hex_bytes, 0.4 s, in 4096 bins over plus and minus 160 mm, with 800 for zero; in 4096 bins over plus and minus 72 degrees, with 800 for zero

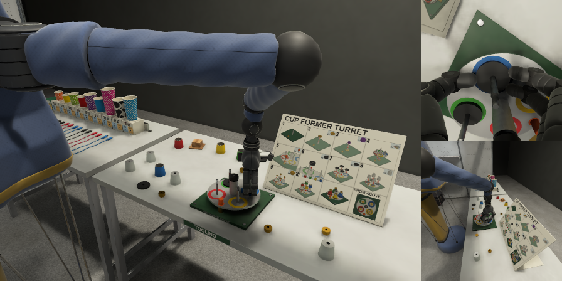R 144 661 1014, 0 100 -2, -12 -2 -99, 47, tips 0 -35 159, 15 35 162, -15 34 162. Base. Camera 710, -1 40 91, 100 2 0

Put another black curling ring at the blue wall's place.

8037FF7F2800800800AC68007D281E800824820800823816800800800
